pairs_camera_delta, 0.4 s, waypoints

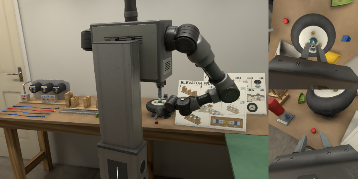R 164 175 1501, -25 46 85, 93 -14 35, 44. L 183 42 1673, 5 96 27, -1 -27 96, 24. Base. Camera 1444, -5 -96 -27

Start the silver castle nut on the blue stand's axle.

R: position x=+0 y=+0 z=+0 rotation rx=-0.3 ry=-0.6 rz=-0.3 | L: position x=+1 y=+19 z=+5 rotation rx=+0.0 ry=+0.0 rz=+0.1 grip=-24 | base forward=+0 left=+0 turn_left=+0.0
